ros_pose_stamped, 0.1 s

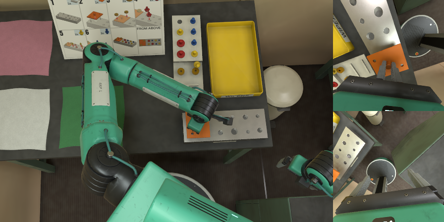R 398 -215 1094, 0 0 -100, 0 -100 0, 110. L 397 141 957, -1 0 -100, -100 -9 1, 15. Base. Camera 88 72 2221, 21 15 -97, 57 -82 0
right_pose: {position: {x: 0.3984, y: -0.2152, z: 1.0941}, orientation: {x: -1.000, y: 0.000, z: 0.001, w: 0.000}}
right_gripper: {position: 0.1100}
left_pose: {position: {x: 0.3967, y: 0.1412, z: 0.9573}, orientation: {x: 0.739, y: -0.673, z: -0.001, w: 0.004}}
left_gripper: {position: 0.0148}
base: {forward: 0.0000, left: 0.0000, turn_left: 0.000}

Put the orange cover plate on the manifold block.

right_pose: {position: {x: 0.3985, y: -0.2150, z: 1.0941}, orientation: {x: -1.000, y: 0.000, z: 0.000, w: 0.000}}
left_pose: {position: {x: 0.3963, y: 0.1412, z: 0.9556}, orientation: {x: 0.739, y: -0.673, z: -0.001, w: 0.002}}
left_gripper: {position: 0.0000}
base: {forward: 0.0002, left: 0.0001, turn_left: 0.000}
